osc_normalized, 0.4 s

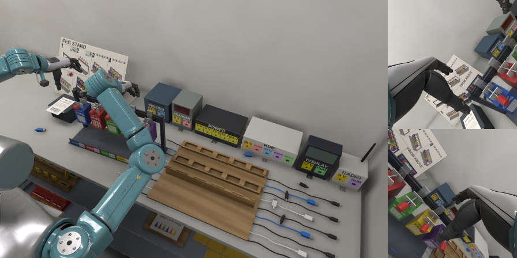R 628 -84 270, 15 -14 -98, 99 10 14, 96, tips 15 -10 124, 21 104 125, 4 104 126. L 641 194 304, 33 11 -94, -92 25 -30, 96, tips 15 10 123, 21 -101 126, 4 -104 126. Base. Camera -59 -583 948, 68 23 -70, 36 -93 5

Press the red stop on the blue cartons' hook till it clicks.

[0.018, 0.039, -0.043, 0.178, 0.121, -0.109, -0.99, 0.000, 0.000, 0.000, 0.000, 0.000, 0.000, 0.000, 0.000, 0.000, -0.039, -0.155, -0.168, -0.184, 0.308, 0.262, -1.00, 0.000, 0.000, 0.000, 0.000, 0.000, 0.000, 0.000, 0.000, 0.000, 0.000, 0.000, 0.000]
